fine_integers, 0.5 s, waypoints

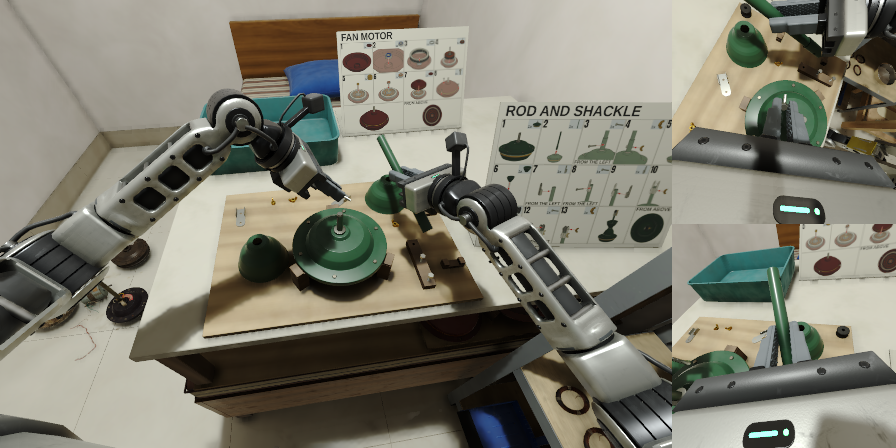R 587 -53 148, 77 52 -36, 57 -82 4, 17. L 489 67 173, 25 -60 -76, -88 -46 8, 9. Base. Head 8 49. Camera 117 11 512, 65 10 -75, 15 -99 0
58701,-5275,14842,-22471,-7437,-15592,1687,48883,6670,17321,22539,-13191,7644,907,0,0,0,1459,8509

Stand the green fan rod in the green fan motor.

57431,3506,22348,-15856,-8334,-19781,0,44979,11927,16606,17461,-11769,11994,7,1,-1,0,1437,8504
